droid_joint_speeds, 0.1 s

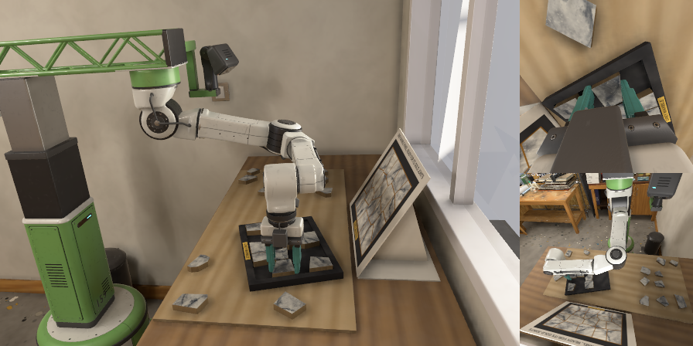R joints -9 78 90 91 -78 -90 11, 711 -309 46, 0 0 -100, -100 6 0, 51. Torso joints 435. Base. Camera 809 -1149 605, -16 92 -35, 99 14 -7

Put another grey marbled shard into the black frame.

[0.00, 0.00, 0.00, 0.00, 0.00, 0.00, 0.00, 0.30, 0.000, 0.000, 0.000, 0.00]
